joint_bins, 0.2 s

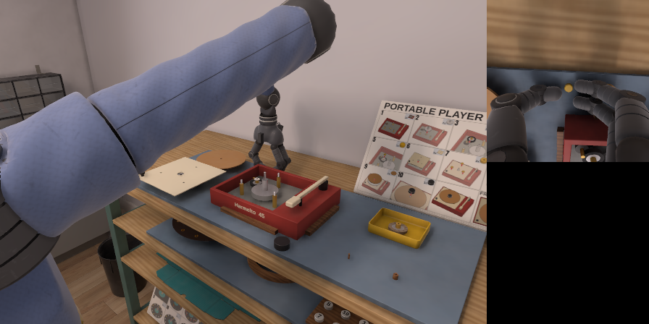R joints 110 11 -121 76 -68 25 -114, 900 -11 14, -1 0 -100, -2 -100 0, 18, tips 0 -21 159, 15 20 160, -15 20 160. Torso joints 569. Base. Camera 29 -657 506, 69 61 -39, 65 -76 -3

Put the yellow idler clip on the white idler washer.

129 128 128 128 128 128 128 31 128 128 128 128 128 128 128 128 128 128 128 128 128
